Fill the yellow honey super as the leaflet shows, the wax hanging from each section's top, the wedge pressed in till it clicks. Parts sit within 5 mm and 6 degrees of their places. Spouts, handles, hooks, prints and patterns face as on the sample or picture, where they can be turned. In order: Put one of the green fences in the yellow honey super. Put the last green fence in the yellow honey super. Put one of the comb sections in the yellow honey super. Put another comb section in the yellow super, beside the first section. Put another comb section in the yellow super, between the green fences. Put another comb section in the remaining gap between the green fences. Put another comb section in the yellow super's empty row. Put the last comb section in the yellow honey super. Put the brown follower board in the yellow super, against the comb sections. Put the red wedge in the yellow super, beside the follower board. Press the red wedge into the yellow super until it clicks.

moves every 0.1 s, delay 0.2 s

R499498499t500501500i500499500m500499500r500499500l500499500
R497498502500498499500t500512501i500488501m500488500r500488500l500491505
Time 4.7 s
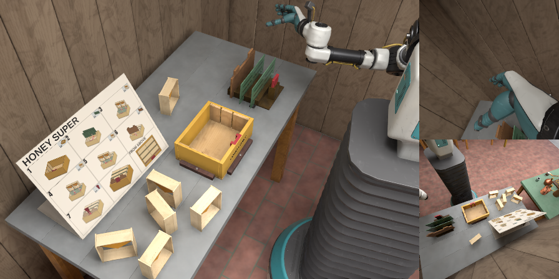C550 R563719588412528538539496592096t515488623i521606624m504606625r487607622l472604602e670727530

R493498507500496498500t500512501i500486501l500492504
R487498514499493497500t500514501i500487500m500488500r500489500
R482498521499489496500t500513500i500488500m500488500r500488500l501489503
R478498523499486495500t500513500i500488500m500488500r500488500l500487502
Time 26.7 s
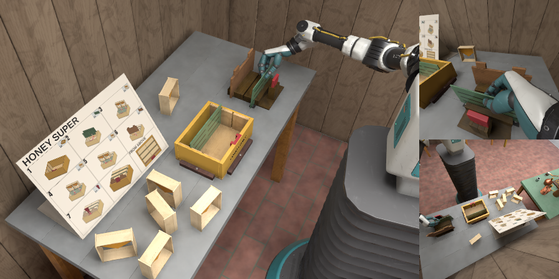C550 R557770562466577445412494546000t515539624i520552625m504552625r487551622l472550609e643712518

hold
R501491498
R501484498
R500477498
R500474498
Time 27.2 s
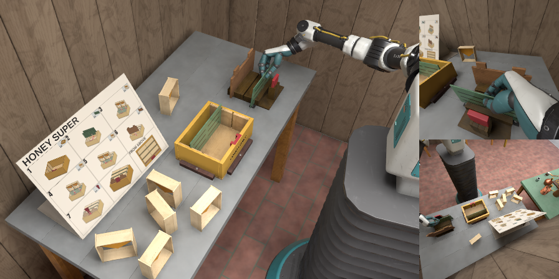C550 R558768562466577445411494546000t515539624i520552625m504552625r487551622l472551609e644712518

R500468497
R498462494
R492458485
R484458474501500500500
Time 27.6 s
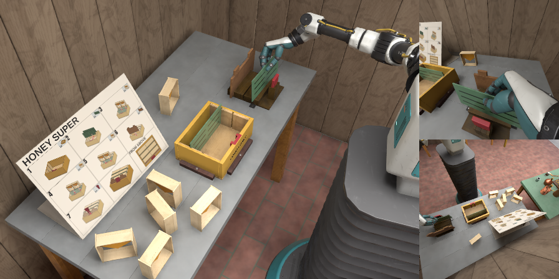C550 R558758562466577445412494547000t516540624i520553626m504552625r488550621l473549609e650707521

R477469461501499500500
R472481453501499501500
R470492450501499501500
R469496450501499501500t501518493i500488495r500499499
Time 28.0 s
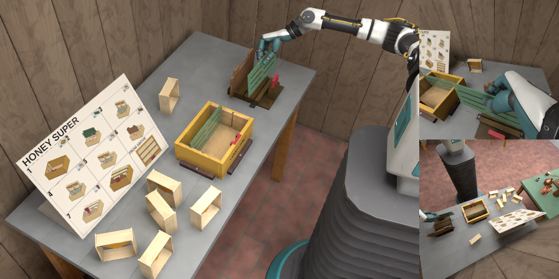C550 R551744551467577446411494546000t516540624i520553626m504552625r488549621l473549609e657699524

R469498450501499501500
R469498450502499501500
R469498450
R469498450502500501500
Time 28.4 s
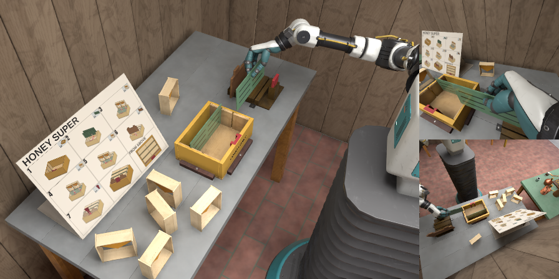C550 R539743531466578447411492545000t516539624i522553626m504552625r488550621l473549609e653711518

R469499449
R469499449502499501500
R470498450
R471498452502499501500
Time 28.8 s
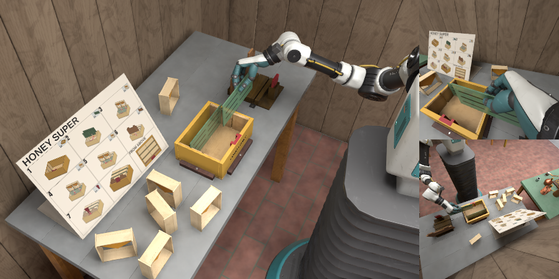C550 R527743511466579448411490544000t516539624i522553626m504552625r487550621l473549609e640729502

R474498457
R478498462501499501500
R484499472
R489499481501499500500
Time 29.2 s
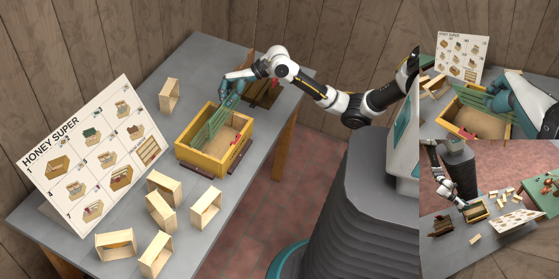C550 R515743493466579449410489543000t516539624i522553626m504552625r487550621l473549609e624740481

R495499490
hold
hold
hold
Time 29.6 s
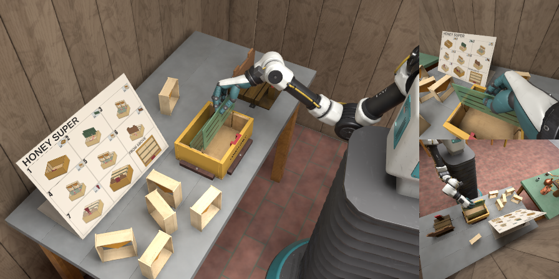C550 R511743487466580450410488542000t516539624i522553626m504552625r487550621l473549609e617741471

hold
R500498498
hold
Rt500518493r500499500
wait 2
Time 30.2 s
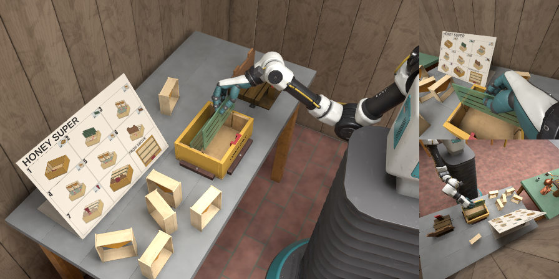C550 R511743487466580450410488542000t516539624i522553626m504552625r487550621l473549609e617741471

R500503500500500501500
R500508501499500502500
R500510500
R500508499
